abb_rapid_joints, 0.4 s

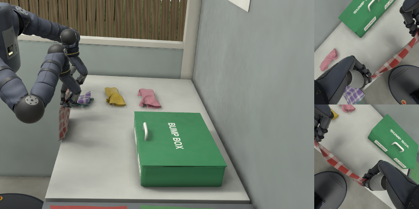R joints 55 33 -65 133 56 -105 75, 352 -70 182, -38 -2 -93, 91 18 -38, 0, tips 14 39 126, 21 53 126, 4 52 126, -13 47 122, -27 49 109. L joints 57 49 -65 139 60 -98 76, 342 137 182, -38 -2 -93, -92 9 38, 0, tips 15 -37 125, 21 -51 126, 3 -49 126, -12 -47 122, -27 -48 109. Torso joints 747. Base. Camera 684 -1540 832, 3 92 -39, 100 0 8
T_ROB_R: MoveAbsJ [55.5,33.4,-64.8,132.5,56.4,-105.2,74.7], vmax, fine, tool0;
T_ROB_R: g_MoveTo 0.0;
T_ROB_R: Set_thumb [14.0,38.9,125.8];
T_ROB_R: Set_index [20.8,52.7,126.3];
T_ROB_R: Set_middle [4.2,52.4,126.4];
T_ROB_R: Set_ring [-12.8,47.1,122.0];
T_ROB_R: Set_little [-27.1,48.8,109.1];
T_ROB_L: MoveAbsJ [56.7,49.1,-65.5,139.1,60.3,-98.5,76.3], vmax, fine, tool0;
T_ROB_L: g_MoveTo 0.0;
T_ROB_L: Set_thumb [15.1,-37.1,124.9];
T_ROB_L: Set_index [21.5,-50.8,125.8];
T_ROB_L: Set_middle [3.3,-49.0,125.8];
T_ROB_L: Set_ring [-12.3,-47.1,122.1];
T_ROB_L: Set_little [-27.2,-48.5,109.1];
Set_torso [747.1];
Set_base [0.0,0.0,0.0];

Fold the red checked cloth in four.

T_ROB_R: MoveAbsJ [58.0,34.6,-67.4,131.8,63.2,-102.9,76.1], vmax, fine, tool0;
T_ROB_R: Set_thumb [16.7,63.1,116.9];
T_ROB_R: Set_index [19.5,39.1,121.5];
T_ROB_R: Set_middle [4.9,45.0,122.8];
T_ROB_R: Set_ring [-12.7,47.4,122.0];
T_ROB_R: Set_little [-27.1,49.5,109.1];
T_ROB_L: MoveAbsJ [55.9,49.0,-64.9,139.0,64.9,-99.2,77.8], vmax, fine, tool0;
T_ROB_L: Set_thumb [17.1,-58.6,116.4];
T_ROB_L: Set_index [19.8,-38.3,120.6];
T_ROB_L: Set_middle [4.0,-42.5,122.1];
T_ROB_L: Set_ring [-12.3,-47.9,122.0];
T_ROB_L: Set_little [-27.5,-49.0,109.1];
